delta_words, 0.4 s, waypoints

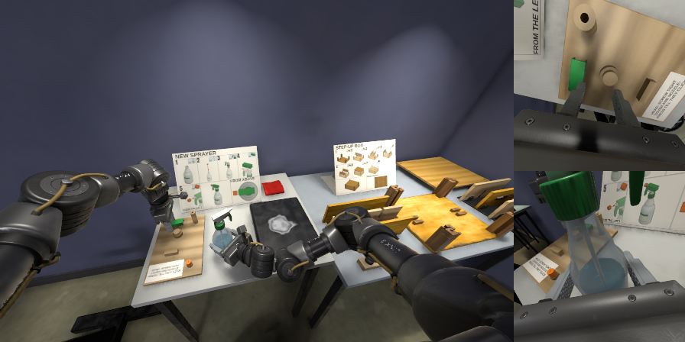R -139 605 389, -75 32 58, 61 0 79, 75. L -367 612 461, 0 100 0, 25 0 -97, 46. Base. Camera 1505, 0 58 81, 100 0 0

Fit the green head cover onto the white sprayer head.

R right 5 near 23 tipaway 0 close 6 L left 2 tipaway 0 B523500500
